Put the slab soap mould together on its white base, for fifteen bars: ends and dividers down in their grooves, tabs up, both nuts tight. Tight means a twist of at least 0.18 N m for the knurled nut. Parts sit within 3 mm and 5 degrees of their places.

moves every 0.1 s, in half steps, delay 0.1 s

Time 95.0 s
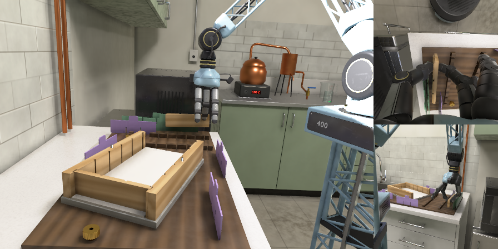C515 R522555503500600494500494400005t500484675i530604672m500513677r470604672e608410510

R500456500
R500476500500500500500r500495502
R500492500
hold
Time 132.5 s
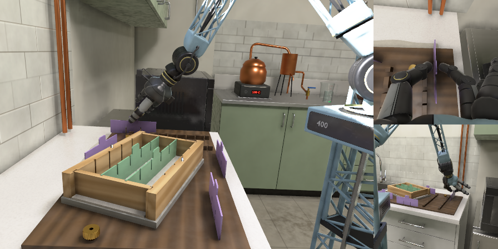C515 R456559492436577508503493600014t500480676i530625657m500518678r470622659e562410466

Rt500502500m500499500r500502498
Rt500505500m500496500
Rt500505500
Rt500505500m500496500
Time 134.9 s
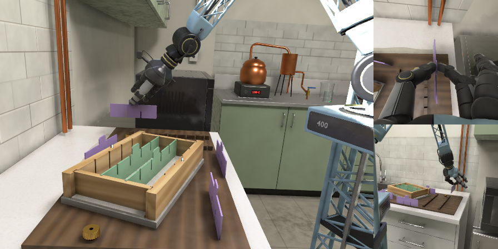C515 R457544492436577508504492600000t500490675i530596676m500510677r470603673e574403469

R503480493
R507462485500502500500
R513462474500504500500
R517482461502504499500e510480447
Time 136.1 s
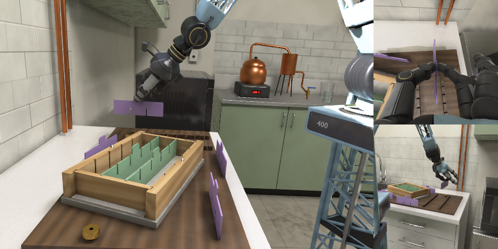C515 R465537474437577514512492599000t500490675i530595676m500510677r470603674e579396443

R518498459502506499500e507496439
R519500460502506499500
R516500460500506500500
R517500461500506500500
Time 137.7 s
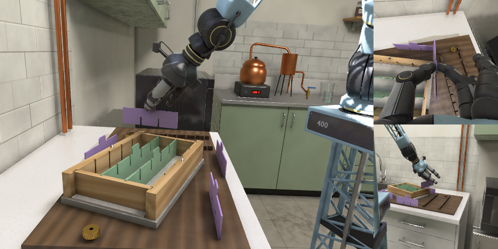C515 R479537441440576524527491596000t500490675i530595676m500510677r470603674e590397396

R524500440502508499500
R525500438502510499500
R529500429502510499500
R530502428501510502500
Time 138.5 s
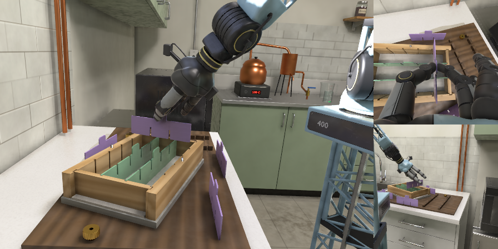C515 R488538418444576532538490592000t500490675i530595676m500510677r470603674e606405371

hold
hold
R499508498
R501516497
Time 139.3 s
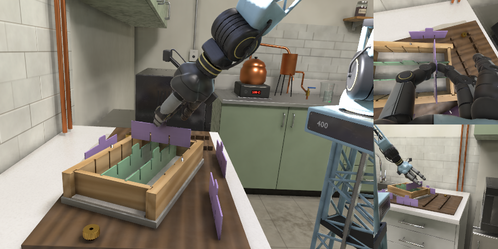C515 R488542417444576531538490592000t500490675i530595676m500510677r470603674e604407368

R500512500
R500512500
hold
hold
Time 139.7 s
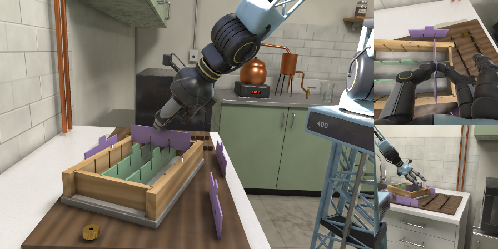C515 R488544418444576531538490592000t500490675i530595676m500510677r470603674e603408367

hold
R501518502
R501536502
R501546502498500501500
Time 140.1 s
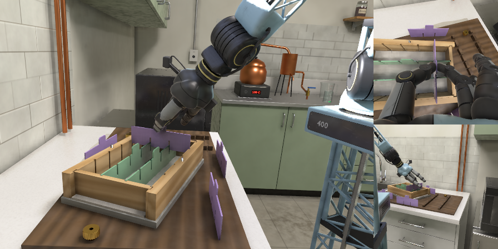C515 R488546418444576531538490592000t500490675i530595676m500510677r470603674e602409366

R501540502
R501532502e483530473
R501524502e488524476
R500512500
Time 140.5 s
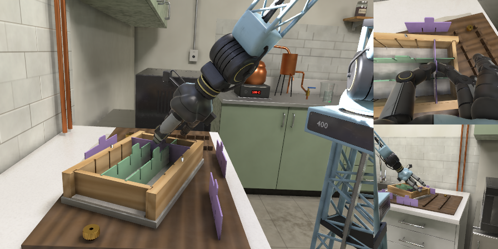C515 R488554418443576531538491592000t500490675i530595676m500510677r470603674e597416360

hold
hold
hold
Rt500516492m500473485r500504498
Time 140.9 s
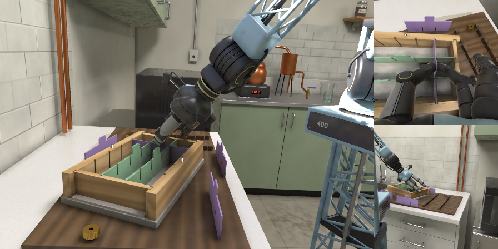C515 R488555418443576531538491592000t500490675i530595676m500510677r470603674e596417359

Rt500506498m500490496r500501499
Rt500499500m500500501r500499500
Rm500501500r500499501
Rt500499500r500496502
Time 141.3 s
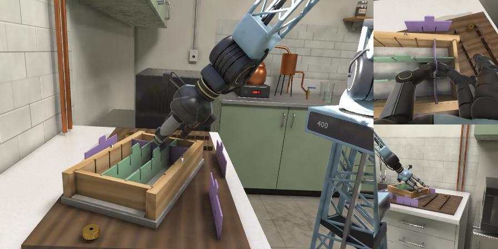C515 R488555418443576531538491592000t500489675i530595676m500512678r470603673e596417359

Rm500500499
Rt500496500i500504498m500502500r500501499
Rt500492500i500512494m500506500r500509495
Rt500491500i500520489m500506500r500516490
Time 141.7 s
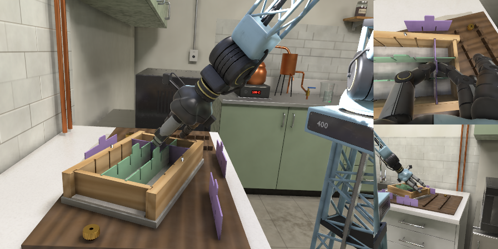C515 R488555418443576531538491592003t500487675i530597675m500513678r470601674e596417359

Rt500495500i500520488m500503500r500514490
R500498500i500516489r500508494
R500482500i500510492r500505496
R503462501500502500500i500506495r500506495
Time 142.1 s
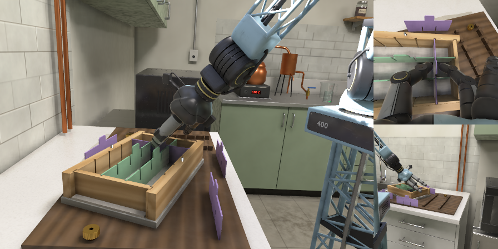C515 R488555418443576531538491592014t500481675i530620661m500518678r470614666e596417359

R514450503496510498500r500505496
R522454504495518496500i500502498r500505496e530442564
R531470506494526495500r500505496
R536488509491532494500r500505496
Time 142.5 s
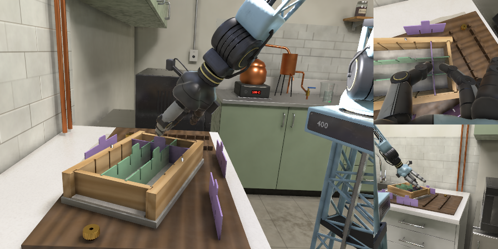C515 R491546418447578533545493589014t500481675i530624658m500518678r470618663e601408367

R542498508490536492500r500505495e496464564
R543500509490538492500r500504496e491466567
R540498509490538492500r500504496e489468568
R542500508490536492500r500503497e487472565
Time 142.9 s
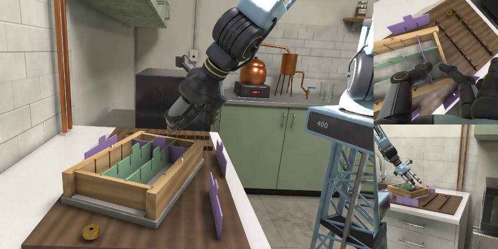C515 R501545421461583540568497573014t500481675i530624657m500518678r470620661e602399382

R542500508490536492500e486476564
R541500510490536490500e485480559
R541500510489536491500r500503497e486484556
R543500509489536491500r500503497e489484554
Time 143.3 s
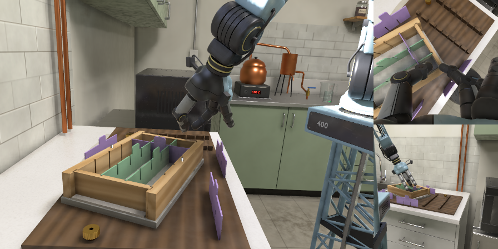C515 R509545422474587542582497557014t500481675i530624657m500518678r470619662e600396391

R544500511489538491500r500503497e488486550
R543500509489536491500r500503497e488488550
R541500510489536491500r500503497e489490547
R541500510490536492500r500504496e490490546
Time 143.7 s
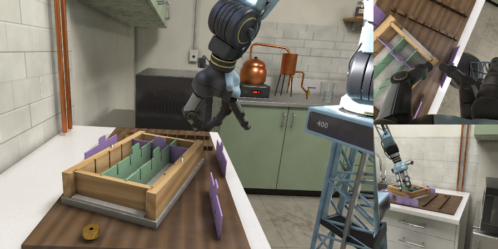C515 R518545424489591540594496535014t500481675i530624657m500518678r470616664e599393401

R541500510490538492500e491492543
R541502510489536491500r500506495e491494540
R536508509490530492500e489498527
R530516508493524493500e483502521
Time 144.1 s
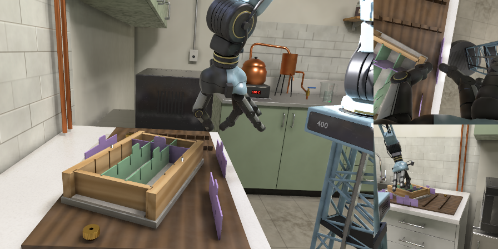C515 R526545426503594535599493511014t500481675i530624657m500518678r470616664e598391410

R522526504494520495500r500505496e475506520
R513536505r500505496e466510511
R507536503499506498500r500505496e468512500
R502522499499502498500r500504496e481508496
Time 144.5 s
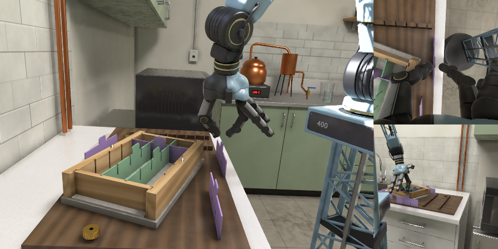C515 R530551427509595531600491500014t500481675i530624657m500518678r470621660e593392413

Rr500503497
hold
R501500502
hold
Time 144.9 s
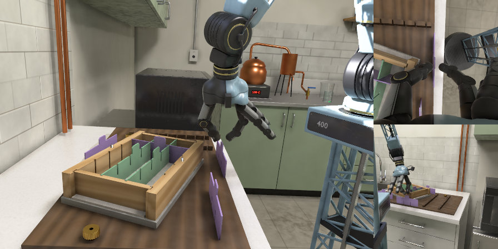C515 R530552427509595531600490500014t500481675i530624657m500518678r470624657e591393413

R500510500
R500524500499500503500e479506505
R500532500e471508508
R500528500e474510508
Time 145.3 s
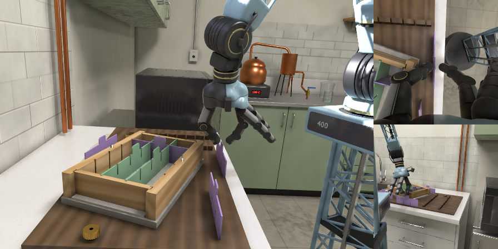C515 R530556426509595531600491500014t500481675i530624657m500518678r470625657e589394413

R500518500e485508503
Re494504502
hold
hold
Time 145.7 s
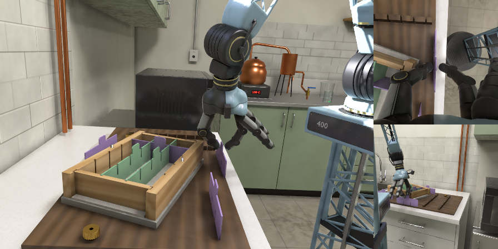C515 R530559427508595531600491500014t500481675i530624657m500518678r470625657e585395413

Rt500504500m500496500
hold
Rm500496500
Rt500504500m500496500
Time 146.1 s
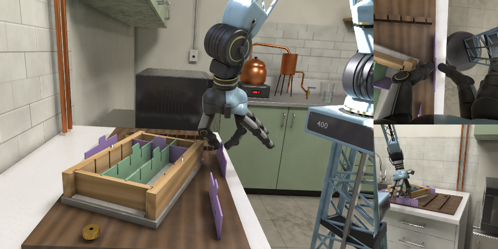C515 R530559427508595530600491500008t500483675i530624657m500514678r470625657e585395414

Rt500504500m500496500
Rt500504500m500496500
Rt500504500m500495500
Rt500501499m500496498
Rt500510495i500495504m500483491r500495504
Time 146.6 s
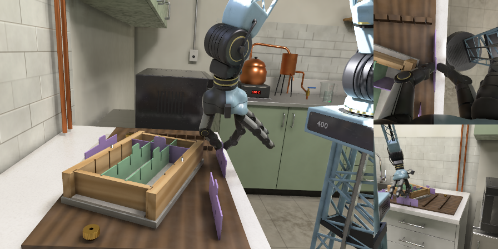C515 R530559427508595530600491500000t500487676i530624657m500511678r470625657e585395414

Rt500518490i500493506m500471483r500493506
Rt500522488i500492506m500467480r500492506
Ri500492506r500492506
R501494502i500492506r500492506
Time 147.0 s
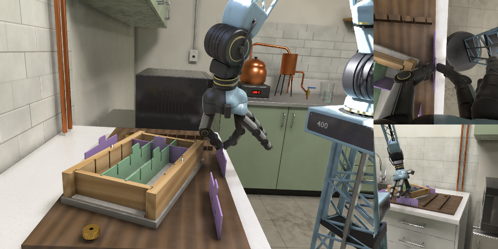C515 R530559427508595530600491500000t500489674i530618662m500508677r470618662e585395414

R500488500i500492505r500492505e507494514
R500478500i500492505r500492505e514488524
R500468500i500492505r500492505e520486525
R500456500i500492505r500492505e535482522
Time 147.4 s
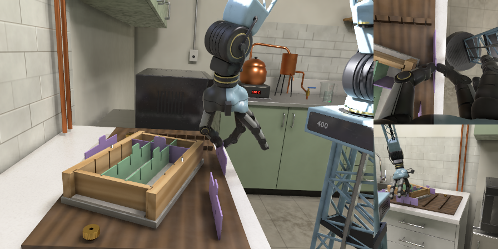C515 R531557427508595530600491500000t500489674i530608669m500508677r470608669e587394416

R500444500i500492505r500492505
R500446500i500493504r500492504
R498456501
R500476500
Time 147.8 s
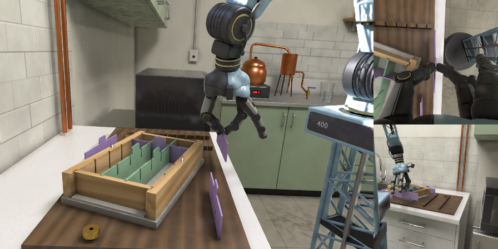C515 R531546427508595530600492500000t500489674i530599675m500508677r470599675e595390421

R500490500i500499500r500498501
hold
hold
R496478498500498500500i500498501
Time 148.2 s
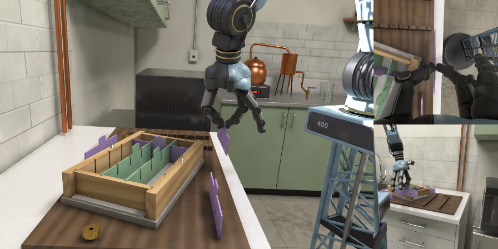C515 R531543427508595530600491500000t500489674i530596676m500508677r470595676e597389422

R491458494500494500500
R477454484500484500500
R462470473502472499500
R448484463502466499500
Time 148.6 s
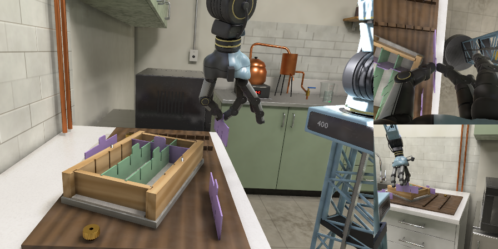C515 R528536425506595531599492507000t500489674i530595677m500508677r470595676e601388423

R445492460502462499500
R447492462500462500500
R445494460500460500500
R445494460501460502500
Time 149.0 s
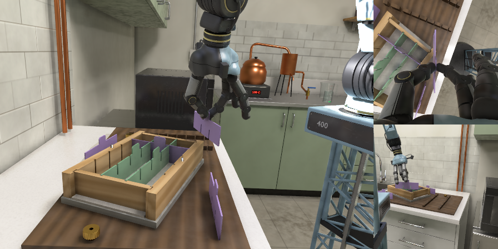C515 R517534417499595532594490533000t500489674i530594677m500508677r470595676e598389421

R447496462501462502500
R447494462500462500500
R447494462500462500500
R444494461498460501500
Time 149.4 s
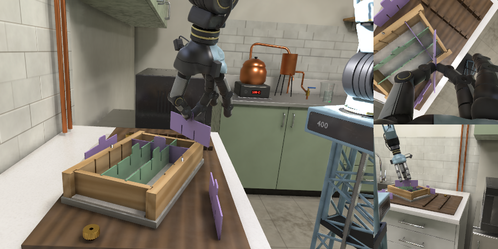C515 R505533409490594531582489557000t500489674i530594677m500508677r470595676e593391418

R445494463499460503500
R445494463501462502500
R445494460501462502500
R445494460500462500500
